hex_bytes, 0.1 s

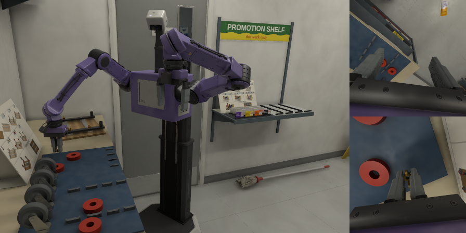R -572 496 1115, 0 100 0, -100 0 -6, 15. L -4 193 837, 0 100 0, 79 0 -61, 94. Base. Camera 550, 0 27 96, 100 -2 0

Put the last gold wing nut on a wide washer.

6E682F7988057FA7EFFF6800800800800800800000800800800
